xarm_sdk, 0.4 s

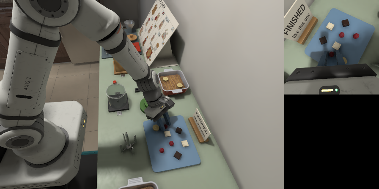R 538 52 28, 32 -38 -87, -76 -64 -1, 27. Camera 416 -259 626, 5 63 -77, 100 -8 -1
arm.set_servo_cartesian([538.0, 52.0, 28.4, -179.6, -29.7, -50.1])
arm.set_gripper_position(209)

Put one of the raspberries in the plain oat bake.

arm.set_servo_cartesian([538.0, 51.9, 28.7, -179.6, -29.7, -50.1])
arm.set_gripper_position(139)
